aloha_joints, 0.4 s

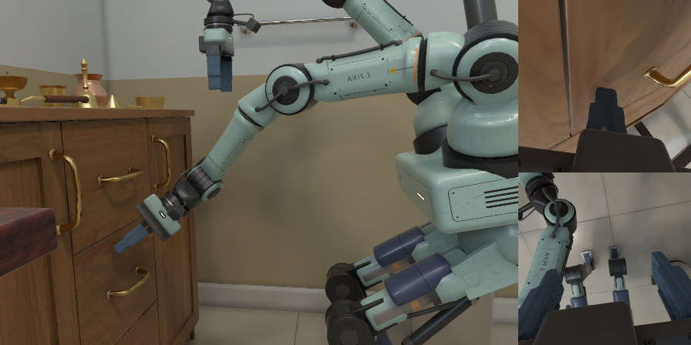R joints -25 28 -3 69 -21 80 23, 419 -93 525, 0 0 -100, 0 -100 0, 94. L joints -19 83 -16 50 -98 44 17, 597 101 183, 70 46 -55, -62 0 -79, 0. Torso joints 154. Camera 172 863 457, 16 -98 -14, -99 -16 -2
[-0.336, 1.456, -0.273, 0.869, -1.708, 0.774, 0.292, 0.00, -0.429, 0.483, -0.060, 1.211, -0.375, 1.394, 0.398, 1.00, 0.154]

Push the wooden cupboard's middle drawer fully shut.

[-0.330, 1.470, -0.267, 0.832, -1.695, 0.771, 0.264, 0.00, -0.428, 0.485, -0.060, 1.209, -0.374, 1.395, 0.397, 1.00, 0.154]
